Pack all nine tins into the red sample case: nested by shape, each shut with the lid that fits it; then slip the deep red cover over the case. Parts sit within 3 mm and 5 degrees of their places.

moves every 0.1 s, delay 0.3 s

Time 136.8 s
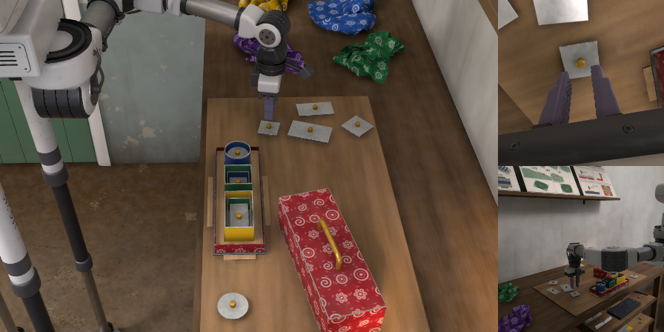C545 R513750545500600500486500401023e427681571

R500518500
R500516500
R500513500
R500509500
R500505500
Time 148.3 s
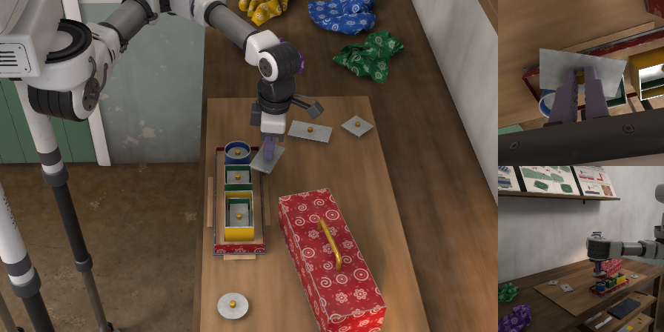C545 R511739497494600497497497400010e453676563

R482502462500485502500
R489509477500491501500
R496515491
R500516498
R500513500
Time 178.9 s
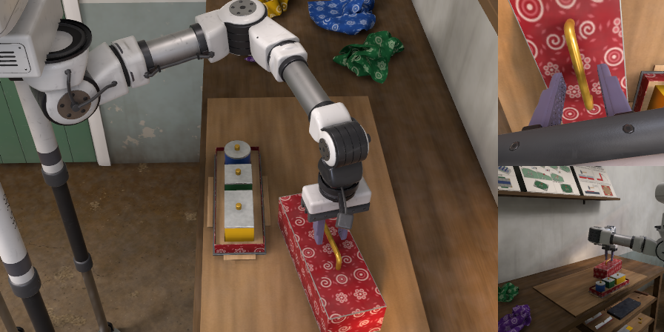C545 R538736437500600500403500474036e498673518

R500500500500500500464
hold
hold
hold
hold
hold
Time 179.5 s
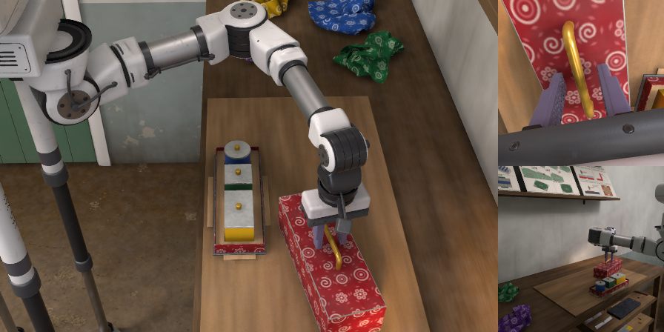C545 R538739437500600500403500474034e498675518

hold
hold
R499485501500501500500
R497470503499502501500
R490458512499503501500
R481454523500505501500
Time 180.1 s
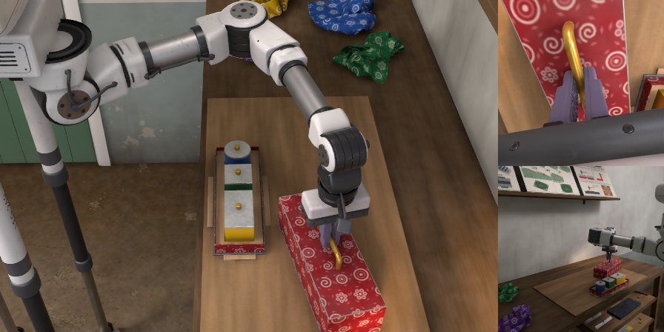C545 R538738437500600500403500475009e498675518

R472462534500505501500
R465474541499505502500
R462486546499506502500
R461493548500506502500
R460498548500505502500
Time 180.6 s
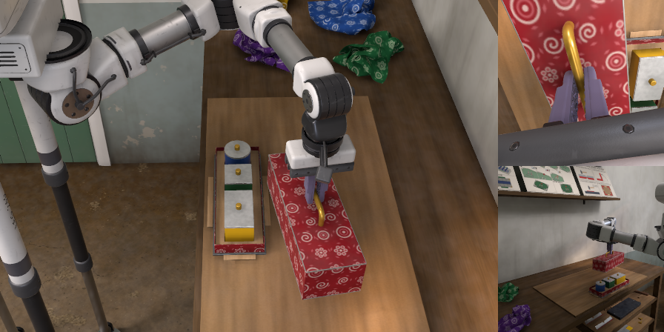C545 R528718449499600499402499482009e491665528

R460500547499505502500e454511542
R461502546499506502500e452515538
R464505543500505502500
R473508531500503501500
R484512518500502501500
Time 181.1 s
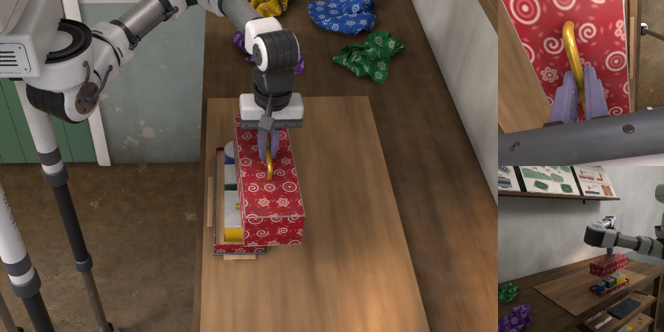C545 R507716475496600498400496493009e469666552

R493519508
R498523502
R500519500
R500513500
R499507500
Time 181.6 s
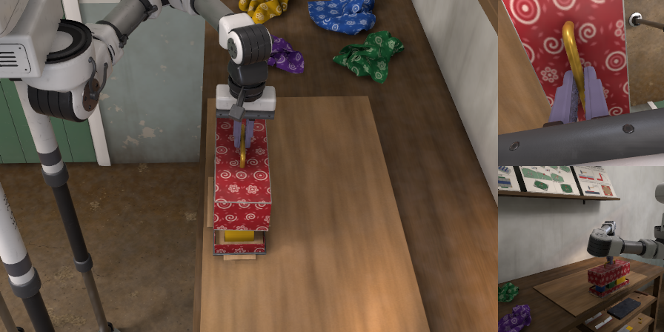C545 R497723487495600498400495497009e452673563

hold
R500499500
hold
hold
R500502500
R500504500
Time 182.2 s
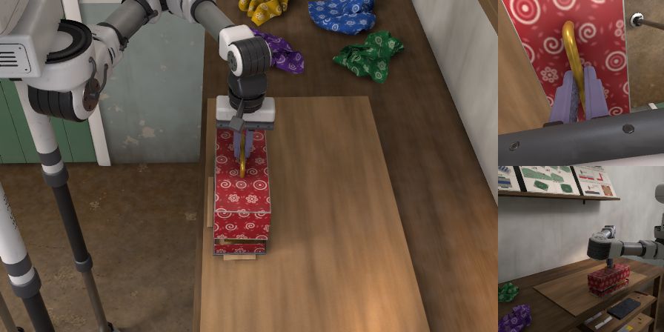C545 R497728487495600498400495497009e452676564

R500505500
R500504499
R500503497
R500502496
R500501497502500500500
R499500498
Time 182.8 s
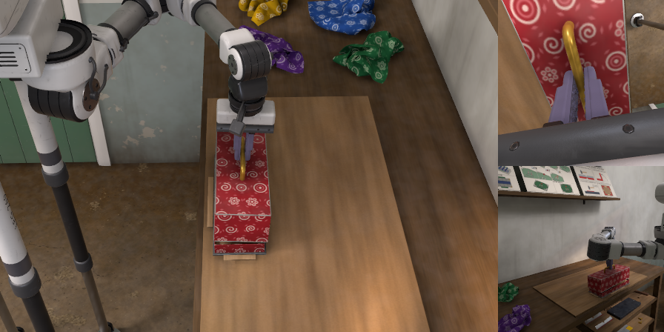C545 R497730486495600498400494497009e452677564

R497500500
R496501501
R496502500500500498500
R497503500500500497500
R497504500500500497500
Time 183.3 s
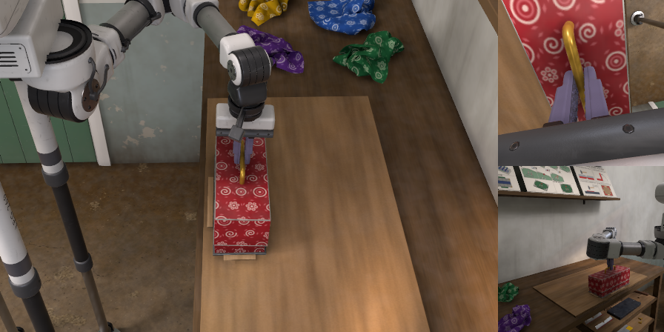C545 R497731485495600500400495497009e454676563

R498504500500500497500
R499505500
R500505500
R501505500
R500504500
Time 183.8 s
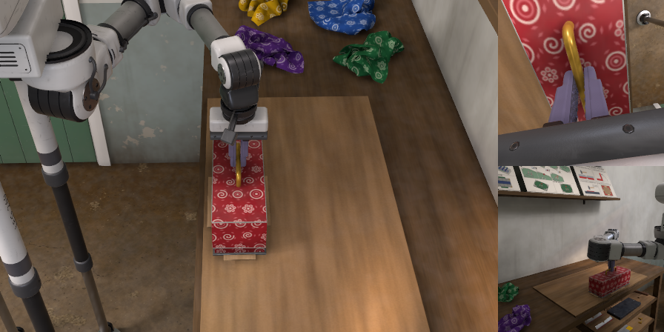C545 R495734485500600500400500497009e452678564

R500504500
R500505500
R500504500
hold
hold
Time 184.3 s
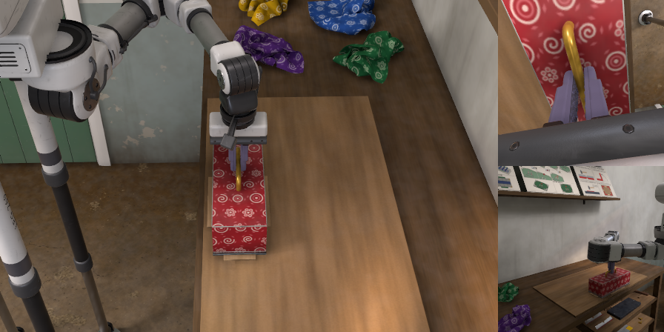C545 R495736485500600500400500497009e452679564

R500501500500500500521
hold
hold
hold
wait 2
R500494500
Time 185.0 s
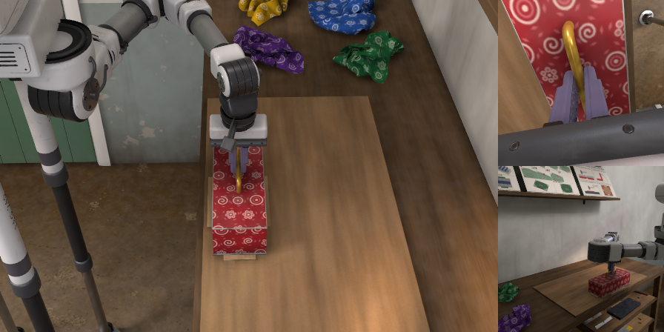C545 R495738485500600500400500497009e452680564

R500481500
R500469500
R500460500
R500458500
R500464500
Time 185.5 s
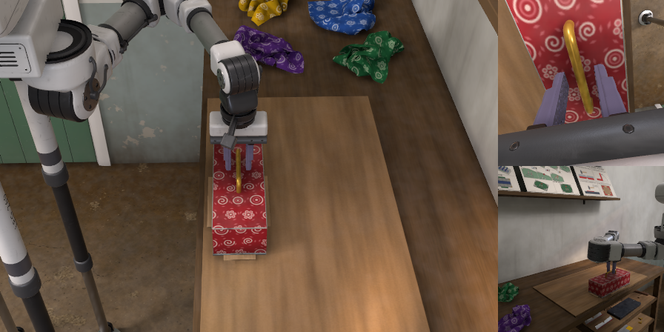C545 R495734485500600500400500497030e452678564

R500473500
R500481500
R501488500
hold
hold
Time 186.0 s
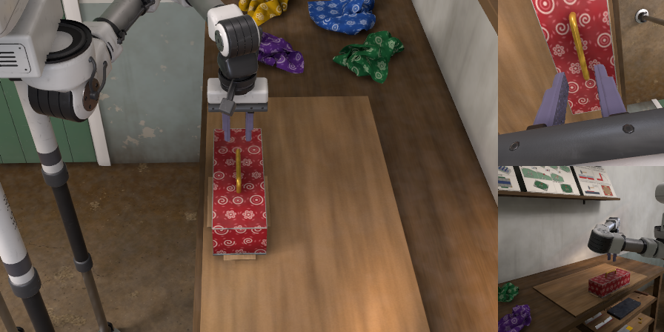C545 R495715485500600500400500497030e451668563

hold
hold
hold
hold
hold
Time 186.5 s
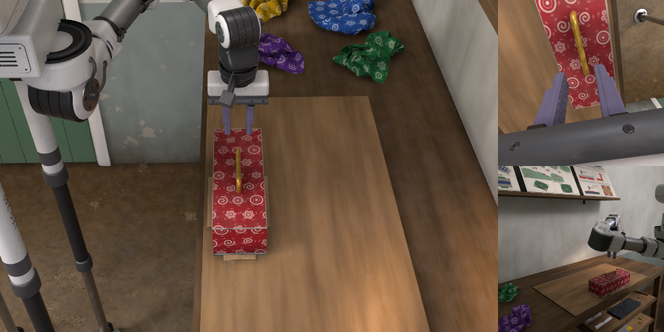C545 R495712485500600500400500497030e451666563

hold
hold
hold
hold
hold
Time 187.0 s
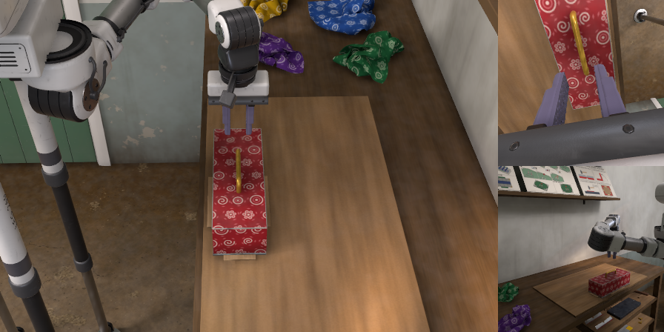C545 R495712485500600500400500497030e451666563

done
